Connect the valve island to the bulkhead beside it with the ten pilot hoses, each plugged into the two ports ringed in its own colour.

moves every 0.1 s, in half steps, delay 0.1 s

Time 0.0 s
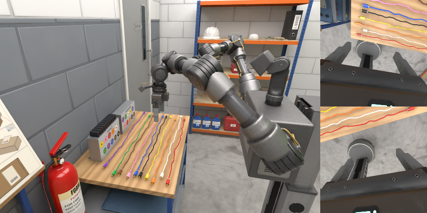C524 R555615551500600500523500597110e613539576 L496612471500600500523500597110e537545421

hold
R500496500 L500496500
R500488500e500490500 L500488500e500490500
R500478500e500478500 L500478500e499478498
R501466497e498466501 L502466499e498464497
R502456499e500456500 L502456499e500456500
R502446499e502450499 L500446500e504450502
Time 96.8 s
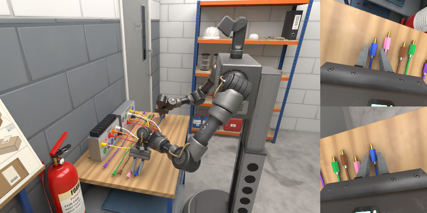C524 R501693631504588547598506479016e572647624 L465693460479587456403487521026e527646429

hold
hold
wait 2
R498480498504496507500 L498482502501506506500
R495460497505490513500 L495462505501510512500
R491434496507482521500 L494436509501516522500
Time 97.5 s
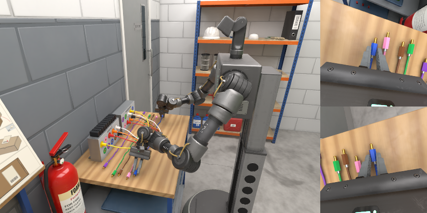C524 R501691631501588548598509481015e572646625 L464691460476587457404485523015e527646428

R488422490507478525500 L493424514501522526500
R479422488509472523500 L490426521501528524500
R472434485507466515500 L486438530499530516500
R465452487506464507500 L480452539498534509500
R463466487504464501500 L475464548495536503500
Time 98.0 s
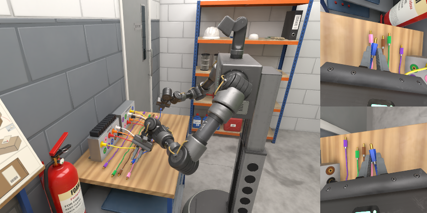C524 R497674628476583550597526504015e576641636 L462675465453581465415469542015e522638418

R460476486505464497500 L472474553491538498500
R462482486505464495500 L471482557491538494500
R460486486505464493500 L471486557492540491500
R458488484504462491500 L471488557492540491500
R457488482504462491500 L473488555491538494500
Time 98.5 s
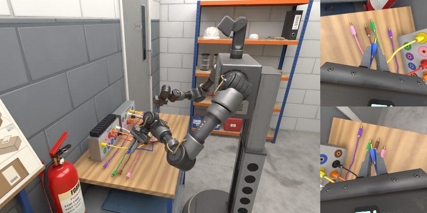C524 R487669625464582544592521534015e574643631 L455669478446581476432475569015e521640425

R457488482504462491500 L473490557491538494500
R458490484504462491500 L473490557491538494500
R458490484504462491500 L473490557492538491500
R458488484504462491500 L473488557492538493500
R457488482504462491500 L473486557492540493500
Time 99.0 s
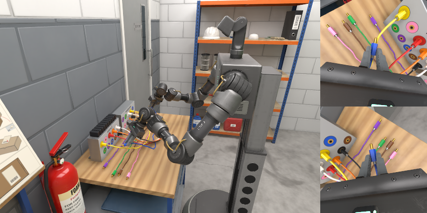C524 R476667621458584534577513562015e570649618 L448667492446583487456485589015e522645438

R460488484505462493500 L473488555491540494500
R459488482505462493500 L473488557491538494500
R460488484505462493500 L473488557491538494500
R460488484504462491500 L473486557491538494500
R460490484504462491500 L473490557492540493500
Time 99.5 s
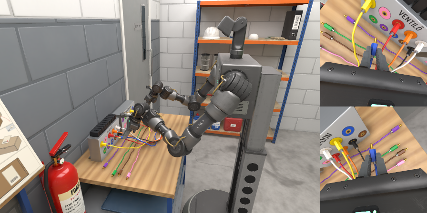C524 R466664617455586523554506584015e562650605 L442664505448585498487494599015e522646455

R462494486505464493500 L475500554492538493500
R463500487503466495500 L475520548493534495500
R465506491503470495500 L475542536493528497500
R470512494501478496500 L478564523498522498500
R477518499502486498500 L482574510500514498500
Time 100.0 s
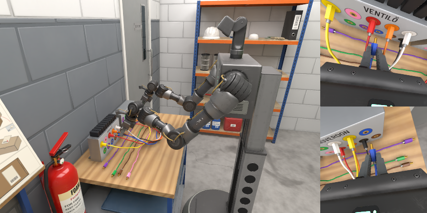C524 R457664614455588513528501596015e553647595 L435669517453588507516500599015e522644469

R484518501500490500500 L487574505500508500500
R488516502500492500500 L488562502500506500500
R494510501 L494538501
L498516498
hold
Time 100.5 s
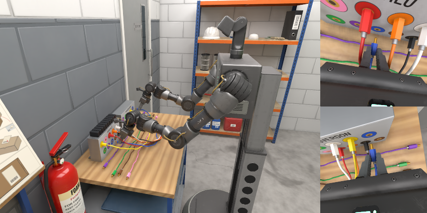C524 R454668614455589510522500598015e550646592 L432683518454588510522500598015e523645472

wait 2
L500500500
R498500500 L498500500
R488498502 L488500502
R478498505 L478500505
R471498506 L471500506
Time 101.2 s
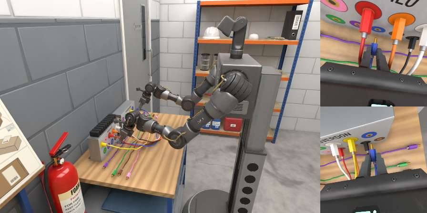C524 R453668614455589510522500598015e549645592 L432683518454588510522500598015e523644472

R469500507 L471500508
R471500506 L475498507
R475498505 L480500504
R477498505502500502500 L482498504500500502500
R473500508 L478498505
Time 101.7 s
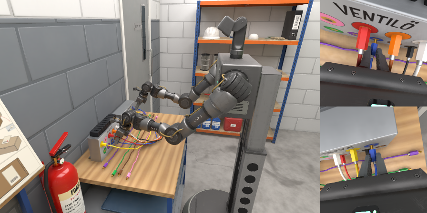C524 R447668616455589510522500598015e544641594 L426683520454588510522500598015e518640475

R469500509501500506500 L471500506501500504500
R469500509 L467500507
R465500509502500508500 L467500507501500506500
R461500510 L463500510
R461500510 L461500510
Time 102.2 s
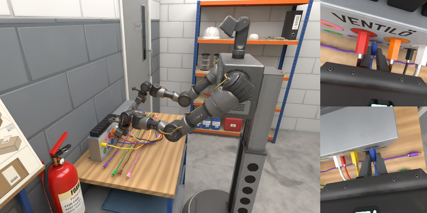C524 R446668616457590510522500598015e541638594 L425683520455589510522500598015e516637477

R459500511502502512500 L459500511502500508500
hold
R463500508 L465500509
R463500508 L463500510504500509500
R461500508 L461500510
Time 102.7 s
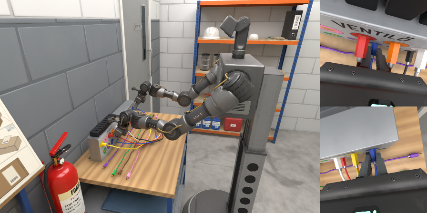C524 R445668616456589510522500598015e541637594 L423683520455589509522501598014e514635478

hold
hold
R473500506502500508500 L475500507504502507500
R486500503501500506500 L487500505503502505500
R496500501 L498500502501502504500
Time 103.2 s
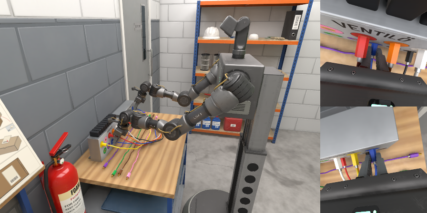C524 R445668616456589510522500597015e541637594 L423683520455589510521500598014e515635478

R506500499501500504500 L506500499500502502500
R506498499 L506500499
L506500499
hold
hold
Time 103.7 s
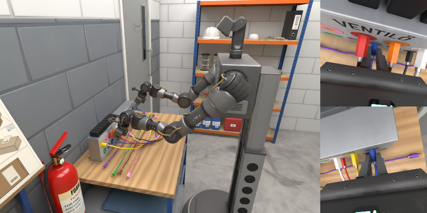C524 R445668616455588510522500598015e543640594 L423683520454588510522500598014e517638476

R504498499 L502498500500500500500 B500500500
hold
hold
hold
R502498500
hold
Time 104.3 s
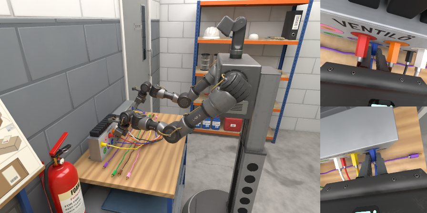C524 R445668616454588510522500598015e543640594 L423683520454588510522500598014e517638476

hold
hold
R502498500500500500510 L502498500500500500510
R502498500500500500507 L502498500500500500508
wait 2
R506498499 L506498499
R523488495 L523488495
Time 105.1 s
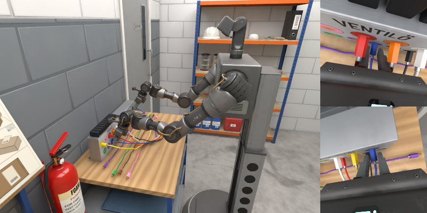C524 R445668616454588510522500598022e543640594 L424683520454588510522500598021e517638476

R545478490500502500500 L545476490
R561468489500510500500 L564458484500492500500
R568464492500518500505 L573438478500482502506
R563468497500526500500 L564426476500472502500
R549480502500532500500 L548434474500466502500
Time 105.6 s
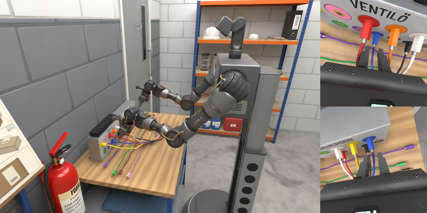C524 R454663615455589513528500596022e549645595 L433676518454588508517500599024e522644472

R538492506498538502500 L531450475502466502500
R532498507499538506500 L522464471502466502500
R530502508498536509500 L522474467503468503500
R528502508498534509500 L520480461505466505500
R524502509496534509500 L517490455508466507500
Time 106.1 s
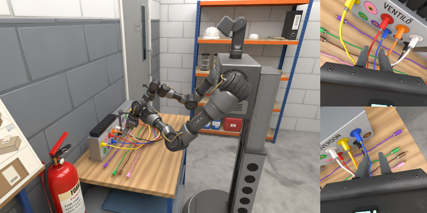C524 R465661616458587525554502584027e557647605 L441665511451587496489498599027e519643462

R521504510496532509500 L512496450508464507500
R519506510496532509500 L511502447508462509500
R519508510498530509500 L511504445508462509500
R521508512498532511500 L512508442508462511500
R523508512497532513500 L513508444508464511500
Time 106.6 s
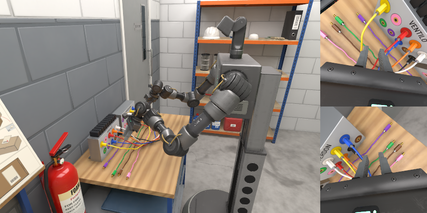C524 R470662618459585534575510566027e561646615 L445664499448585486460490591027e517642449

R521508512497534513500 L512508442510462510500
R521510512496534511500 L512508442510462508500
R519510512496534511500 L512508442508462509500
R521512510496532511500 L513508444508464509500
R521510510496532511500 L513508444508462511500
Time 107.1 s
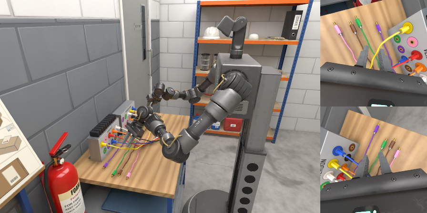C524 R475664621462582543589519542027e563642625 L448666485447582476435479573027e515639436

R521512510496532509500 L512510442510462508500
R521514510495530507500 L512516442509462506500
R522520510495532507500 L515520444509464504500
R523524512495534507500 L514524450507468503500
R525532513493538506500 L513528454506470499500
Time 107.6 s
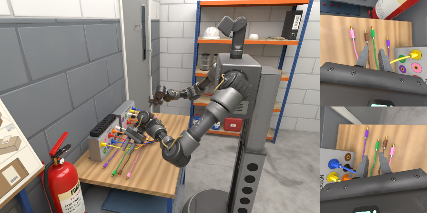C524 R481668624469580551595528514027e563638631 L451670470452581466416469545027e516636425

R527544511492536502500 L515538456507470494500
R526552509491534498500 L515546454507470492500
R524550505491528496500 L514546458507472492500
R517540505491522496500 L509538467505478493500
R509522502 L506522482
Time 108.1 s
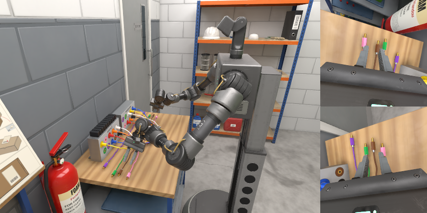C524 R486678626482583552595529487027e564640629 L454678460464584460407471524027e520639424

hold
R500500500
hold
hold
R502506502499500496500 L500504498499500496500
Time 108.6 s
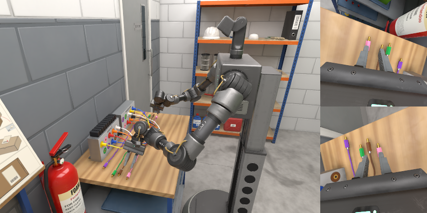C524 R487681626485585551594527482027e564641627 L455681458467585459406473519027e521640425

R503514504498500488500 L501514496498500488500
R503526504495500478500 L501524494495498478500
R503534505493500469500 L502534491494498471500
R503538505493500469500 L503536493493500469500
R503536505494498473500 L503536493494500473500
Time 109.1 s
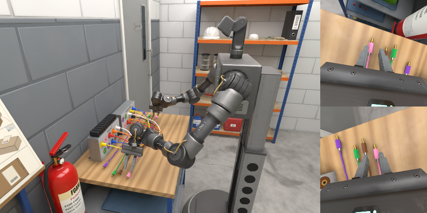C524 R488686627499588548598511481027e562643622 L455686457481588456403488519027e521642430

R505534503496498482500 L501532496496500480500
R504532501498500490500 L502530498
R502524500 L502524500
R500512500
L500504500500500500500
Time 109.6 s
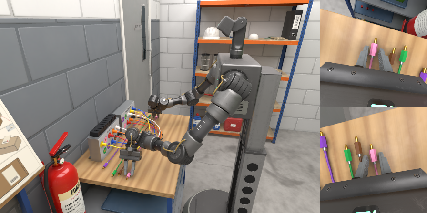C524 R488693628509588546598500481027e558644615 L455693456491588454402500519027e521644438

R500500500
R500500500500500500473 L500498500500500500473
hold
hold
L500500500
hold
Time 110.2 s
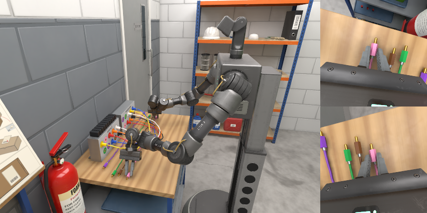C524 R488694628509588546598500481016e558644615 L455693456491588454402500519016e521644438

hold
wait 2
R498480498504496507500 L498482502500504508500
R493458497506490517500 L495462505501510516500
R491432498507486525500 L493438508503514526500
R491418494509482531500 L494424509505518532500
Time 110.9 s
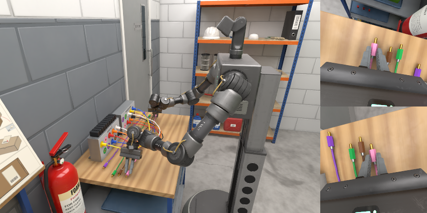C524 R487689627501587548599507485015e560644618 L454689456483588455403493523015e521644435

R487414488511480530500 L491420514505524532500
R484420481510476527500 L488426521502528528500
R473434471508470519500 L481440528500534518500
R467450458506464509500 L479454535498536509500
R462470447506462499500 L477470538496538501500
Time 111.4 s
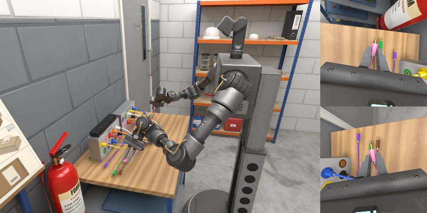C524 R482669622470581551595529510015e563638631 L451671462454582466416472546015e520638422

R459482441505460493500 L478480539493540497500
R459488439504460491500 L478486539493540495500
R459492441504460489500 L478490541491540494500
R461494443504462489500 L478492541491538494500
R461494441504462489500 L477490544491540494500
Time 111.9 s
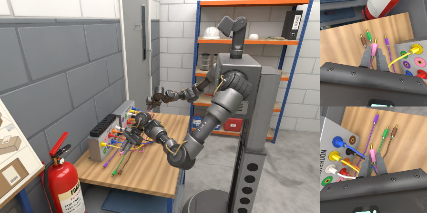C524 R473666609462581544590521539015e559640623 L446668471448582476433478571015e521641427

R463492440504462491500 L477490544492540491500
R463492440504462491500 L478490541492540491500
R463492440504460491500 L480492543492540491500
R463494440504460489500 L480490543492540493500
R461494441504460489500 L479490543492540493500
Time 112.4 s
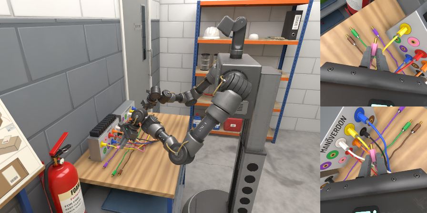C524 R464665595456583533573512567015e554643611 L441665482447584488459488590015e523646440

R461492441504462491500 L479490543491540494500
R462492438504462491500 L479492543491542494500
R462492438504462491500 L478490541492542493500
R463494440502460491500 L480492539493540495500
R461500443502460491500 L480496539493538495500
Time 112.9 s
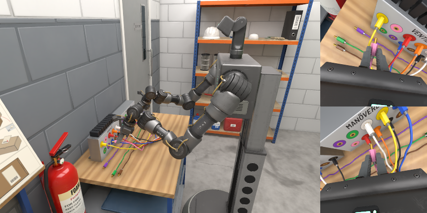C524 R454663580454586522549504587015e548643596 L435663492450587500492496600015e524647455

R465524450503464493500 L479502535493534495500
R465546462503470495500 L478508529495530495500
R474570481502480498500 L478514521498524498500
R480576494500488500500 L482518514500516500500
R486576503500492500500 L485520507500510500500
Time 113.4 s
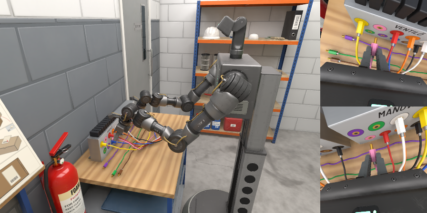C524 R446673571455588512525500597015e544642584 L430665499454588508518500598015e522645466

R488564502500492500500 L489516504500506500500
R492538502 L492510502500504500500
L498504500
R500500500
hold
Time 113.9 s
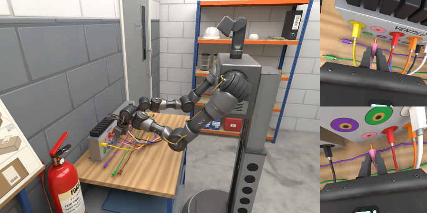C524 R444683571454588510521500598015e545643583 L428668500454588510522500598015e522645468

hold
R494500501 L494500501
R484500503500502502500 L484500503
R475500505 L475498505
R471500506 L471498506
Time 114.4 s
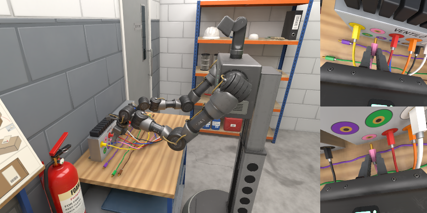C524 R442683572454588510522500598015e544642583 L426668500454588510522500598015e521644469

R471500506 L471500506
R473498506 L475498505
R477500505 L478498505
R475500505 L478498505
R473500506 L473500506
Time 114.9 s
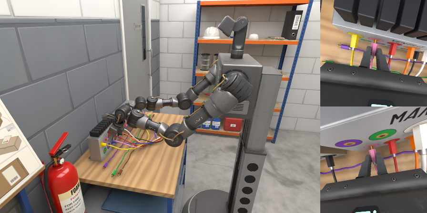C524 R437684573454588510522500598015e539637582 L422668501456589510522500598015e517640471

R471500506501500504500 L471500506501500506500
R465500507 L469500507
R461500508500500508500 L463500508
R461500508 L461500508502502508500
R461500508500502510500 L461500508
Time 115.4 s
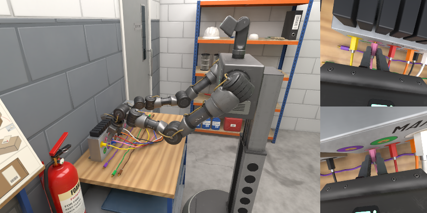C524 R436683573455589510522500598015e535633581 L420668502457590510521500598015e514637472

R463500508 L461500508502500512500
R461500508 L465500507502500510500
R459500509 L463500508
L461500508
hold
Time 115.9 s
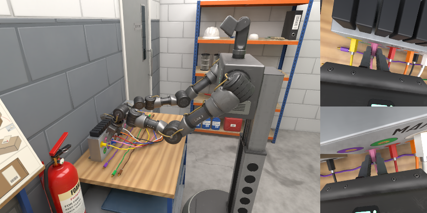C524 R435683573455589510522500598015e535633581 L419668502455589510522500598015e514636472

hold
R471500506500500508500 L473500506502500508500
R484500503499500506500 L486500503501500506500
R496500501 L498500500501500504500
R504500499501500504500 L506500499500500502500
R506500499500500502500 L506500499
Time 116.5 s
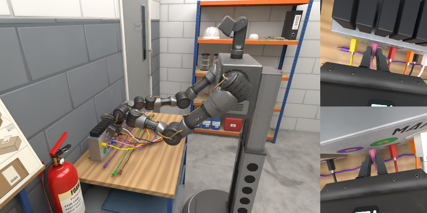C524 R435683573455589510522500598015e537635581 L419668502455589510522500598015e515638471

L506498499
hold
hold
R502498500 L502498500500500500500 B500500500
hold
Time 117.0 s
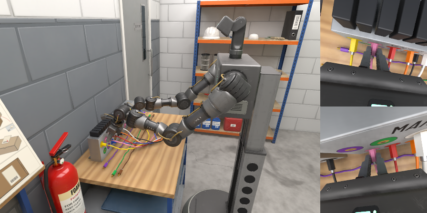C524 R435684573454588510522500598015e538636582 L419668502454588510521500598015e516639471

hold
hold
R502498500500500500510 L502498500500500500510
R502498500500500500507 L502498500500500500507
hold
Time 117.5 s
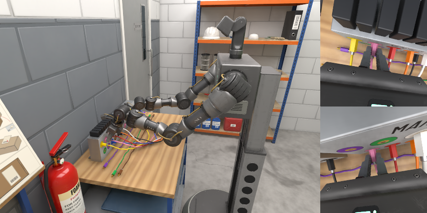C524 R435684573454588510522500598016e537636582 L419668502454588510521500598015e516639471

L502498500
R502500500 L502500500
R518492496 L518492496
R537482492500502500500 L539482490500500498500
R555464490500508500500 L556472484500494498500
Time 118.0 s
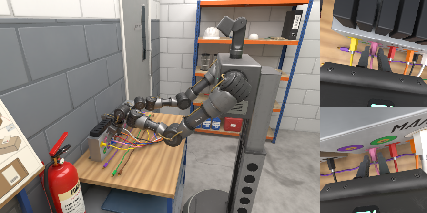C524 R436683573454588510522500598022e538637582 L420667502454588510521500598022e516640471

R564448493500514500505 L561468481500484500505
R559436498500524500500 L555472478500474500500
R551434501500532500500 L546480476500466500500
R539442508500536500500 L534488476502462502500
R532456514498532502500 L525496474505460503500
